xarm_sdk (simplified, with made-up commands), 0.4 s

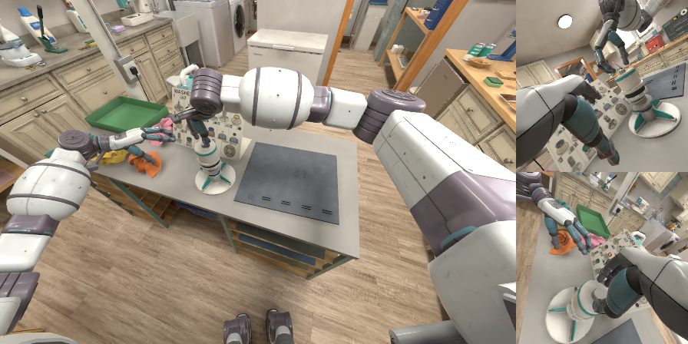R 671 147 259, 0 0 -100, 86 50 0, 40, tips 21 28 153, 34 88 154, 9 88 154. L 717 345 175, 23 -55 -80, -31 74 -60, 119, tips 21 14 152, 30 -130 154, 6 -130 154. Base. Head -6 52. Camera 149 -8 701, 61 -7 -79, -11 -99 0
right.set_servo_cartesian([670.9, 146.7, 259.3, 179.9, -0.2, 120.1])
right.set_gripper_position(287)
right.move_thumb(21.3, 27.5, 153.1)
right.move_index(33.9, 88.3, 154.3)
right.move_middle(9.0, 88.0, 154.1)
left.set_servo_cartesian([717.2, 345.0, 175.0, -143.4, -0.3, -157.4])
left.set_gripper_position(850)
left.move_thumb(21.4, 13.6, 151.9)
left.move_index(29.9, -129.7, 153.6)
left.move_middle(5.8, -130.2, 154.5)
base.move(0.0, 0.0, 0.0)
head.move(-6.3, 52.3)

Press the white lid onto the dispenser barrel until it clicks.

right.set_servo_cartesian([624.4, 120.5, 297.0, 179.9, -0.2, 120.2])
right.set_gripper_position(276)
right.move_thumb(21.4, 28.2, 153.1)
right.move_index(33.7, 87.9, 154.3)
right.move_middle(8.9, 87.8, 154.1)
left.set_servo_cartesian([716.9, 345.0, 174.7, -143.4, -0.3, -157.4])
left.move_thumb(21.4, 13.5, 151.9)
left.move_index(29.9, -129.6, 153.6)
left.move_middle(5.8, -130.1, 154.5)
